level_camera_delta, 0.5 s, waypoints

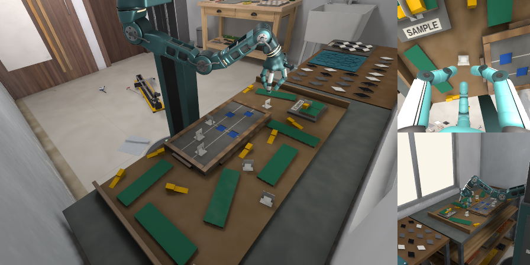R 298 450 834, 0 100 0, -100 0 -4, 32, tips 0 -24 152, 21 12 153, -21 12 152. Base. Camera 563, -4 64 77, 100 7 0

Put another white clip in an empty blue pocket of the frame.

R500524500500500499501t500499501i501501499m500500500 B500500500
